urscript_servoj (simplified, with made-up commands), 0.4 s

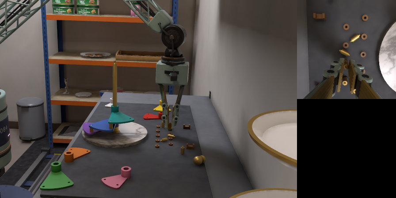R joints 12 47 84 0 49 -95, 904 -183 842, 0 0 -100, -99 12 0, 12. Torso joints 19. Base. Camera 853 -1413 1293, -3 96 -28, 100 4 3
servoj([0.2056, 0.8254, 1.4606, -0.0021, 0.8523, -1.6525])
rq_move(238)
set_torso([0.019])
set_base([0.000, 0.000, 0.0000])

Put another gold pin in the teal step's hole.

servoj([0.2618, 0.7130, 1.5706, 0.0029, 0.8578, -1.4712])
rq_move(255)
